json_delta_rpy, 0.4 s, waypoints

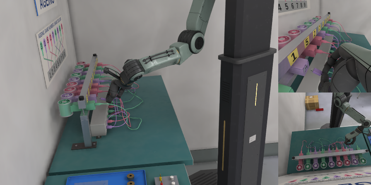R 202 556 153, 29 44 -85, 84 -54 1, 0, tips 23 47 129, 26 65 131, 8 54 76, -14 52 67. Base. Camera -986 1089 713, 80 -47 -38, -53 -84 -7

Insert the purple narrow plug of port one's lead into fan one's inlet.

{"arm": {"position": {"x": -0.2, "y": 0.5, "z": 2.7}, "rotation": {"roll": -2.6, "pitch": 1.8, "yaw": 0.5}, "thumb": {"thumb_x": -0.1, "thumb_y": 4.0, "thumb_z": -2.0}, "index": {"index_x": 0.0, "index_y": -4.5, "index_z": -2.0}, "middle": {"middle_x": 0.0, "middle_y": -1.0, "middle_z": 1.0}, "ring": {"ring_x": 0.0, "ring_y": -0.1, "ring_z": 0.5}}, "base": {"forward": -0.3, "left": 0.0, "turn_left": 0.0}}
